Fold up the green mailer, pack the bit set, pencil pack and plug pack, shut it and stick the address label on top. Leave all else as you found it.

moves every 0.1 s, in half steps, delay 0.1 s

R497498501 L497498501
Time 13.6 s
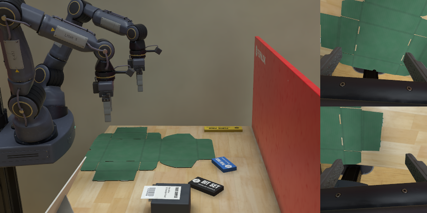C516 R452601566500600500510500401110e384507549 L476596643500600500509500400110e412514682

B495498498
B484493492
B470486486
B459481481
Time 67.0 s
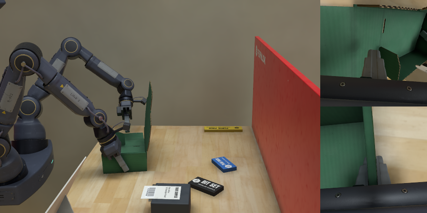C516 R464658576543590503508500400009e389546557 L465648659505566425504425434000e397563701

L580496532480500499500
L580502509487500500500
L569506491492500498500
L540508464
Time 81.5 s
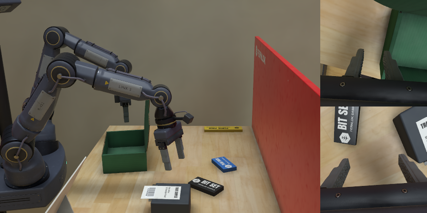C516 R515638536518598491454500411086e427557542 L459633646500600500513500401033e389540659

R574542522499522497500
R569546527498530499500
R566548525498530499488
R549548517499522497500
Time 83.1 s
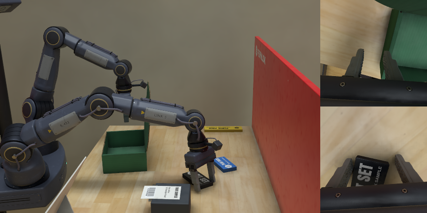C516 R533660543512598488428501431078e449584552 L459633646500600500513500401033e389540659

R484498530509526509500
R482500529509526509500
R485498526508522506500
R490498517507514503500
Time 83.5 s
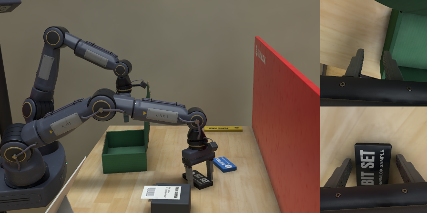C516 R530660549505600493416500445078e450587553 L459633646500600500513500401033e389540659

hold
hold
R497498501
R497498501500500500468
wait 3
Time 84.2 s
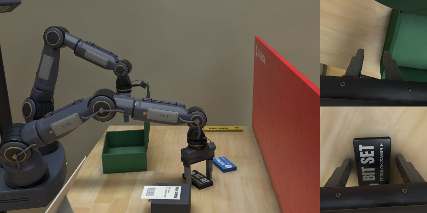C516 R530660550504600494415500448073e450587553 L459633646500600500513500401033e388540659

hold
hold
hold
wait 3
R492456498 L488498543
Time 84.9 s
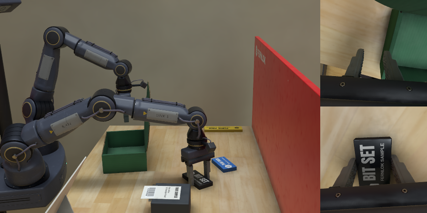C516 R530660550504600494415500447058e450587553 L458633646500600500513500401033e389540659

R480414495 L479498585
R454404489 L473498602
R427424481 L476498593
R415430475 L485498559
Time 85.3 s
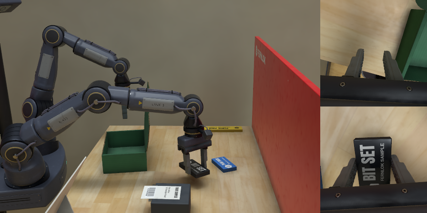C516 R523645548504600494415501447058e441570551 L455633663500600500513500401033e383540668

R413434474
R415440475
R416446477
R418454481499496502500
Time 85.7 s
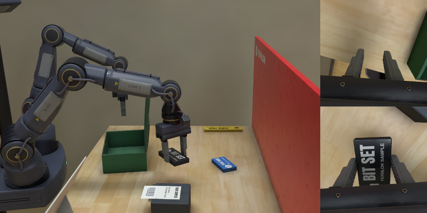C516 R505631542504600494415501447058e423553546 L454633668500600500513500401033e383540668

R423464485499486502500
R427476491499460502500
R428486497500436500500
R433498501500426500500
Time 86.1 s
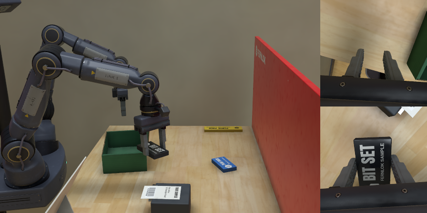C516 R488625539505600495428500431058e407544539 L454633668500600500513500401033e383540668

R436506505500424500500 L497498501
R439512515502424501500
R445512527501426503500
R454512540500436500500
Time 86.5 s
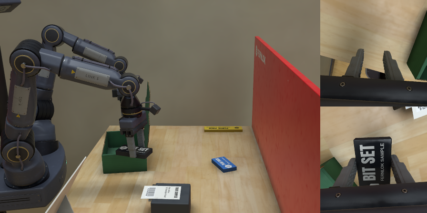C516 R475627542507600499478501402058e396542533 L453633668500600500513500401033e383540668

R462510553500454500500
R468510567500474500500
R474508578
R479508594
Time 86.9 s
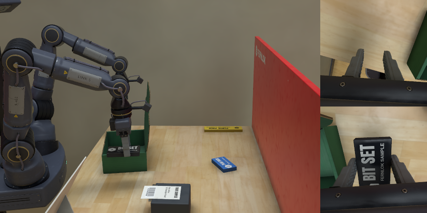C516 R466630557508600501508500400058e393541534 L453633668500600500513500401033e383540668

R486506600
R488508608
R488506608
R489506610
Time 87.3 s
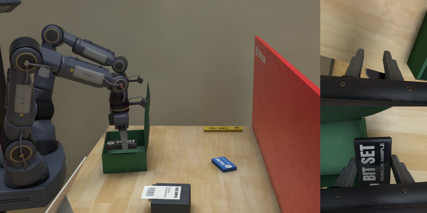C516 R464632577507600501507500400058e399541541 L454633668500600500513500401033e383540668

R488506608500500500500
R489506606
R489508610
R490508608
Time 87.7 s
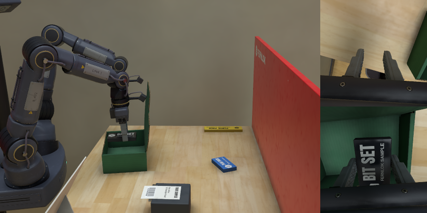C516 R462633600507600500507500400058e407542554 L453633668500600500513500401033e383540668

R489506601
R492502563
hold
hold
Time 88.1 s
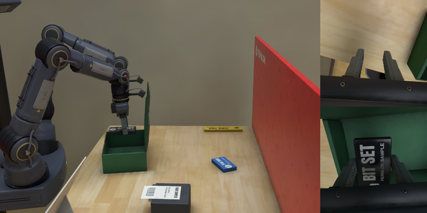C516 R461635618507600500507500400058e410544563 L453633668500600500513500401033e383540668

hold
hold
R498498499
hold
L499498497
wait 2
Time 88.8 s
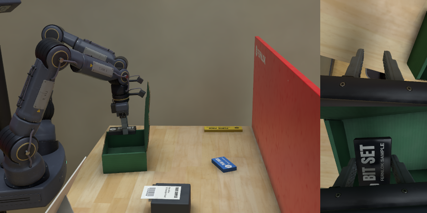C516 R461635617507600501507500400058e410544562 L454633668500600500513500401033e383540668

hold
R498536499
R497574501
R498588499
R498582499
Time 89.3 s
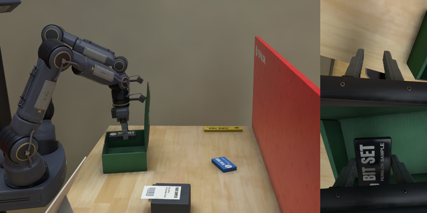C516 R461645618507600500507500400058e414547566 L454633668500600500513500401033e383540668

R498564499
R496546498500500500510
R498522499
R498506499 L498498499
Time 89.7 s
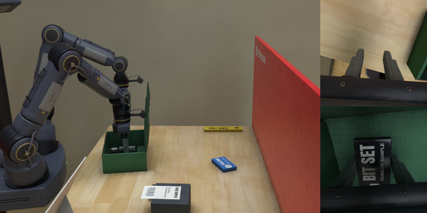C516 R460659618507600500507500400058e418550570 L454633668500600500513500401033e383540668

hold
hold
hold
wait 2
R498452499 L533498520500510482539
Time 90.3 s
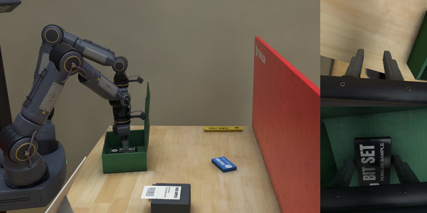C516 R460659618507600501507500400068e418550570 L454633668500600500513500401033e383540668

R499406497 L567498541502518463500
R500388496 L579496549501520456500
R501402485500498500516 L578496546501520456500
R506426454499484502500 L581494548499520455500
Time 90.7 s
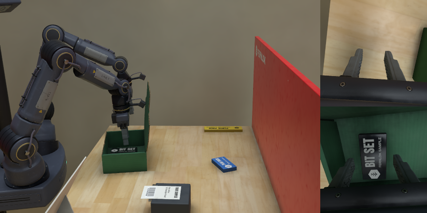C516 R461638616508600501508500400068e410544562 L470633677528596498499498400059e383540673

R512456424499470502500 L574494544500520458500
R515474403499464502500 L544494528502512472500
R517480395499460502500 L515496510
R517482391497460501500
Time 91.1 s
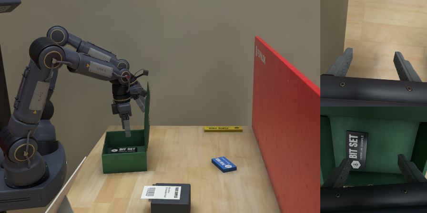C516 R464630597506600502533500406084e406542548 L480632683547588495489500401072e384542677

R516482392498460499500
R517482391498460499500
R519482391497460501500
R523484400497460501500
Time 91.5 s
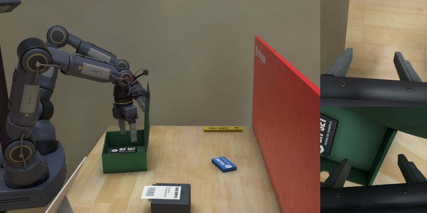C516 R468627576505600502557499418084e400542537 L480632683547588495489500401072e384542677

R529488407497458501500
R539492423497450501500
R550498437497440501500
R565504451497430501500
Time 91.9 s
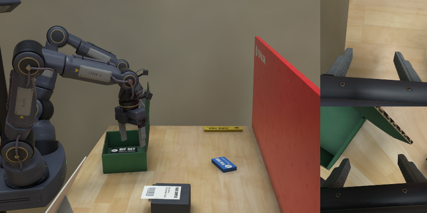C516 R476625557503600502582499443084e403544533 L480632683547588495489500401072e384542677

R575508465497426501500
R578512471497424501500
R583516471497424501500
R589526467498424499500
